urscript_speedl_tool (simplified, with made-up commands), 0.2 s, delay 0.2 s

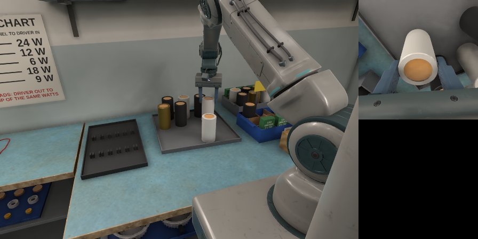R 120 363 899, 2 99 10, -98 0 20, 55. Base. Camera 486, -1 45 89, 100 3 0

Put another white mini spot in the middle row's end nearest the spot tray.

speedl(in_tool([0.020, -0.155, -0.149, 0.00, 0.00, 0.00]), a=5)
rq_move(150)
set_base([0.000, 0.000, 0.00])
